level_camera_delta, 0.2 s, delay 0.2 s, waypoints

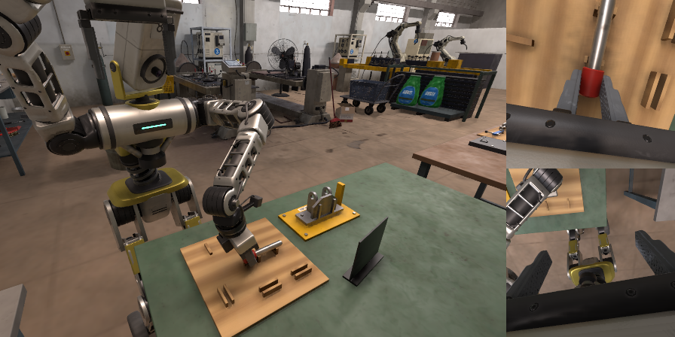R -202 44 478, 0 100 0, -78 0 -63, 110. L -4 498 494, 29 94 18, 52 1 -86, 25. Base. Camera 534, 1 44 90, 100 -2 0

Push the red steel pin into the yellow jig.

R500500500 L510470510499500500475 B499500500
